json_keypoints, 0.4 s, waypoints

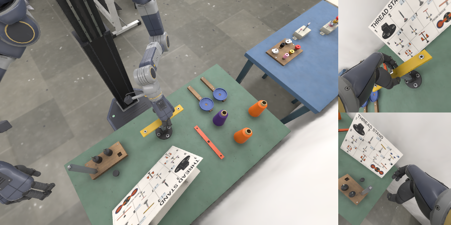R 449 -422 353, 0 0 -100, 97 25 0, 48, tips 15 15 124, 24 78 125, 7 78 125, -10 40 66, -22 39 60. L 453 22 180, -2 0 -100, -100 1 2, 26, tips 14 -27 124, 24 -68 125, 6 -68 125, -10 -43 56, -22 -42 51. Base. Camera 699 -112 900, -33 23 -92, 61 79 -1
{"right": {"points": [449.1, -422.1, 473.0, 416.2, -430.2, 353.1, 481.8, -413.5, 353.0], "thumb": [15.1, 15.5, 124.2], "index": [23.6, 78.0, 125.4], "middle": [6.5, 78.3, 125.2], "ring": [-10.0, 40.4, 66.3], "little": [-21.7, 39.1, 59.8]}, "left": {"points": [454.6, 21.7, 299.9, 429.4, 21.9, 180.3, 475.8, 21.4, 179.5], "thumb": [14.3, -27.1, 124.0], "index": [23.6, -68.4, 125.1], "middle": [5.7, -68.5, 125.0], "ring": [-10.0, -43.2, 55.9], "little": [-21.8, -41.8, 50.9]}, "base": [0.0, 0.0, 0.000]}

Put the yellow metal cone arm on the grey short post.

{"right": {"points": [449.0, -422.0, 473.1, 416.1, -430.2, 353.1, 481.7, -413.5, 353.1], "thumb": [15.3, 16.0, 124.2], "index": [23.6, 77.5, 125.5], "middle": [6.6, 77.7, 125.3], "ring": [-10.1, 40.7, 66.4], "little": [-21.4, 39.2, 59.9]}, "left": {"points": [454.7, 21.4, 289.7, 437.1, 21.6, 169.9, 468.4, 21.3, 169.4], "thumb": [16.6, -51.5, 116.0], "index": [22.3, -56.5, 122.0], "middle": [5.8, -56.9, 121.1], "ring": [-10.1, -43.5, 55.8], "little": [-21.4, -41.7, 50.9]}, "base": [-0.2, -0.2, 0.000]}
